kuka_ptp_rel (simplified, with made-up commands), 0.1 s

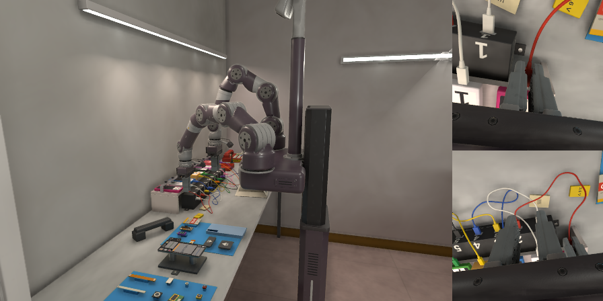R joints 0 8 38 114 -2 19 2, 349 -193 1021, 1 -1 -100, 0 100 -1, 24. L joints -36 61 20 55 0 44 35, 479 -115 922, 0 -1 -100, 0 100 -1, 10. Torso joints 822. Base. Camera -128 1184 1408, 28 -94 -20, -96 -29 -1

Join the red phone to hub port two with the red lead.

R: PTP_REL {A1 -1.41, A2 0.53, A3 2.00, A4 0.93, A5 -0.36, A6 -3.45, A7 1.78}
L: GRIP(0.3)
